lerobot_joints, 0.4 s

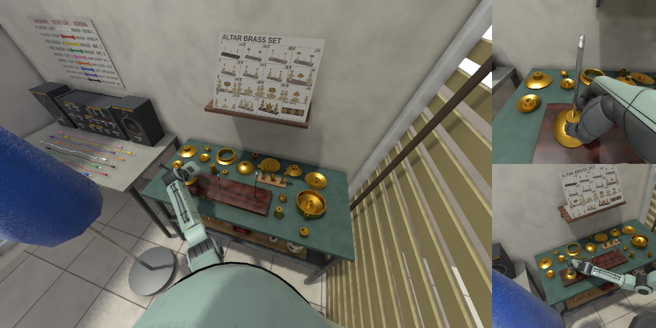R joints -19 29 75 -27 -65 82, 800 172 80, 39 32 -86, 64 -77 0, 13, tips 19 34 148, 20 79 150, 8 54 76, -13 52 68. Torso joints 652. Base. Head -12 46. Camera 109 -17 832, 67 -15 -72, -21 -98 0
{"j1.pos": -18.6, "j2.pos": 28.6, "j3.pos": 74.6, "j4.pos": -27.3, "j5.pos": -65.1, "j6.pos": 82.1, "grip.pos": 11, "thumb_x.pos": 19.1, "thumb_y.pos": 34.4, "thumb_z.pos": 148.1, "index_x.pos": 20.3, "index_y.pos": 79.4, "index_z.pos": 150.3, "middle_x.pos": 8.2, "middle_y.pos": 53.8, "middle_z.pos": 76.0, "ring_x.pos": -13.4, "ring_y.pos": 52.0, "ring_z.pos": 67.6, "t1.pos": 651.6, "forward.pos": 0.0, "left.pos": 0.0, "turn_left.pos": 0.0, "pan.pos": -12.3, "tilt.pos": 46.4}

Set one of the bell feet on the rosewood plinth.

{"j1.pos": -18.4, "j2.pos": 27.4, "j3.pos": 77.3, "j4.pos": -26.8, "j5.pos": -66.3, "j6.pos": 81.1, "grip.pos": 17, "thumb_x.pos": 19.0, "thumb_y.pos": 28.1, "thumb_z.pos": 148.2, "index_x.pos": 20.3, "index_y.pos": 84.9, "index_z.pos": 150.4, "middle_x.pos": 8.1, "middle_y.pos": 53.6, "middle_z.pos": 76.3, "ring_x.pos": -13.4, "ring_y.pos": 52.0, "ring_z.pos": 68.6, "t1.pos": 651.7, "forward.pos": 0.0, "left.pos": 0.0, "turn_left.pos": 0.0, "pan.pos": -12.3, "tilt.pos": 46.4}
